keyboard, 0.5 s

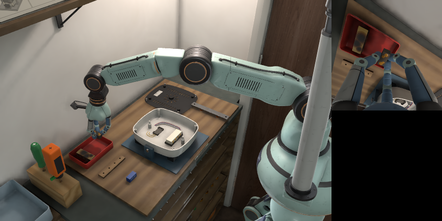R -266 807 905, -11 99 2, 57 5 82, 12, tips 0 -22 152, 11 4 148, -6 6 148. Base. Camera 892, 0 61 79, 100 0 0

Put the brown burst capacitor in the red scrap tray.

> d1 f41 s10 l1 x3
